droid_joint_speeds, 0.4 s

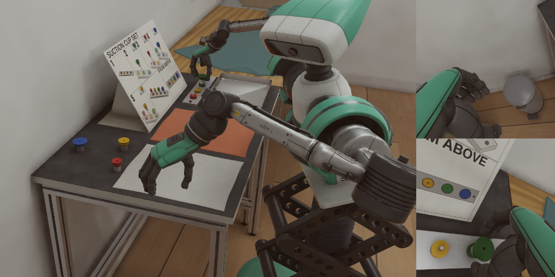R joints 74 123 -74 104 86 -49 35, 336 -657 60, -6 8 -100, 70 -70 -10, 47, tips 15 15 124, 24 77 125, 6 78 126, -10 42 59, -22 41 54. L joints 3 105 32 127 88 -70 47, 479 276 192, 0 -1 -100, -100 1 0, 52, tips 15 -14 124, 21 -80 126, 4 -81 125, -12 -81 122, -27 -83 109. Torso joints 151. Base. Camera 489 1087 772, -9 -86 -50, -100 8 4

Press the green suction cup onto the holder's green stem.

[0.03, 0.15, 0.01, 0.18, -0.14, 0.11, 0.11, 0.50, 0.000, 0.003, 0.000, 0.000, 0.000, 0.000, 0.003, -0.001, 0.000, 0.000, -0.002, 0.008, -0.001, 0.000, 0.006, 0.00, -0.01, 0.00, 0.00, 0.00, 0.00, 0.00, 0.45, 0.000, 0.000, 0.000, 0.000, 0.000, 0.000, 0.000, 0.000, 0.000, 0.000, 0.000, 0.000, 0.000, 0.000, 0.000, 0.000, 0.000, 0.000, 0.000]
